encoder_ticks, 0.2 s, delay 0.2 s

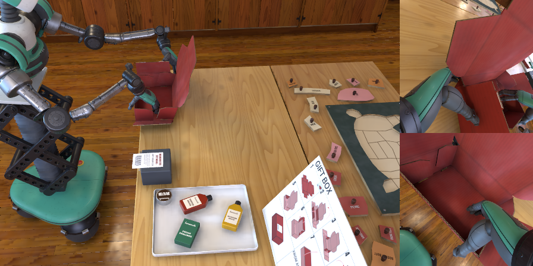R joints 50 30 -44 89 55 -82 24, 528 -96 840, -37 13 -92, 89 33 -31, 96, tips 14 -11 122, 21 104 125, 4 102 126, -12 106 122, -28 105 102. L joints 59 10 -9 45 61 -82 23, 642 103 891, -37 -80 -47, -88 13 46, 96, tips 12 13 122, 21 -107 124, 4 -106 126, -13 -106 122, -28 -105 102. Torso joints 246. Base. Camera 715 -1466 1892, 4 75 -66, 100 -6 -1
2621,2387,1553,3062,2669,1117,2324,96,14,-11,122,21,104,125,4,102,126,-12,106,122,-28,105,102,2722,2164,1945,2557,2738,1121,2305,96,12,13,122,21,-107,124,4,-106,126,-13,-106,122,-28,-105,102,246,0,0,2048

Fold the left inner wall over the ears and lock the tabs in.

2636,2380,1531,3024,2693,1107,2319,96,14,-7,123,21,106,124,3,107,126,-14,108,122,-28,105,102,2697,2167,1938,2618,2727,1098,2368,96,24,17,120,21,-106,125,4,-106,126,-13,-107,122,-29,-105,102,245,0,0,2048
